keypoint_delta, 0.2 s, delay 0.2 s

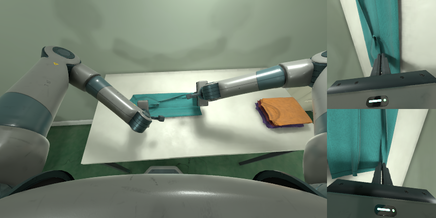R 199 611 491, -3 82 58, -5 -58 81, 4. L -101 606 395, -4 71 71, 4 71 -70, 3. Base. Head 0 57. Camera 636, 0 84 54, 100 0 0

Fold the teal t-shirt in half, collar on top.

R500500500501506492500494508 L500500496500503496500496502
